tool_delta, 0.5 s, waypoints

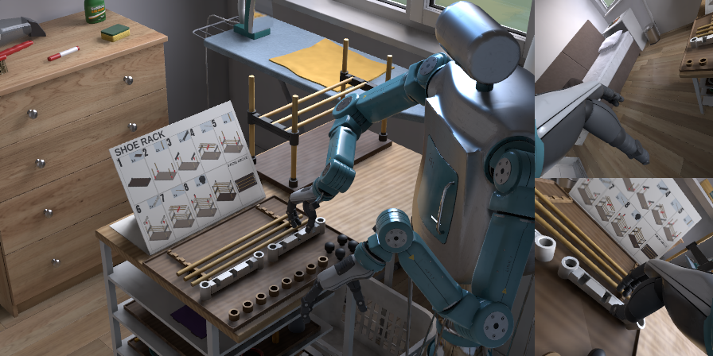R 95 1300 1887, 0 100 0, -69 0 73, 27, tips 15 26 124, 24 68 126, 6 68 125. L 137 1128 1335, 0 100 0, 98 0 17, 96, tips 15 12 123, 21 -106 124, 4 -106 125. Base. Camera 1362, 0 52 85, 100 0 0

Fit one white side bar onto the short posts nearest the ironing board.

R500500523500501500489t500505500i500494500m500495500 L500500500 B500500500
